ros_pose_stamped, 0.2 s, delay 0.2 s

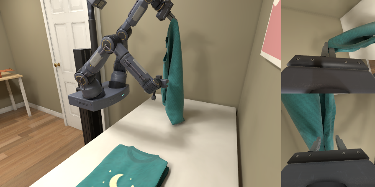R 535 27 305, -7 99 -12, -100 -7 0, 50. L 553 140 678, 50 65 -57, -31 -48 -82, 3. Base. Camera 897 -923 580, -46 82 -34, 87 49 -1
right_pose: {position: {x: 0.5353, y: 0.0271, z: 0.3048}, orientation: {x: -0.549, y: 0.508, z: 0.486, w: 0.453}}
right_gripper: {position: 0.0498}
left_pose: {position: {x: 0.5533, y: 0.1402, z: 0.6775}, orientation: {x: -0.846, y: 0.266, z: -0.161, w: 0.433}}
left_gripper: {position: 0.0026}
base: {forward: 0.0000, left: 0.0000, turn_left: 0.000}

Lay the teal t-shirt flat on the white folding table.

right_pose: {position: {x: 0.5339, y: 0.0678, z: 0.3008}, orientation: {x: -0.548, y: 0.509, z: 0.485, w: 0.453}}
left_pose: {position: {x: 0.5536, y: 0.1407, z: 0.6776}, orientation: {x: -0.846, y: 0.266, z: -0.161, w: 0.433}}
left_gripper: {position: 0.0000}
base: {forward: -0.0001, left: -0.0001, turn_left: 0.000}
